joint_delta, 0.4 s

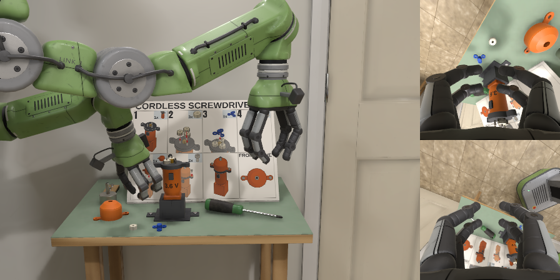R joints 30 3 63 48 118 150 -63, 489 -435 210, 0 0 -100, -88 48 0, 33, tips 18 -24 147, 18 24 147, -18 24 147, -18 -24 147. L joints -50 -1 31 75 133 109 84, 430 -137 87, 32 -6 -95, 32 95 5, 24, tips 18 20 131, 18 -20 131, -18 -20 130, -18 20 131. Torso joints 753. Base. Camera -253 -808 418, 80 56 -21, 57 -82 -1

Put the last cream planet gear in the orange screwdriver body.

R501500499500501499500501t500500500i500500501m500500501r500500500 L545469475509640407314501t500501500i500500500m500500500r500500500 B500500500
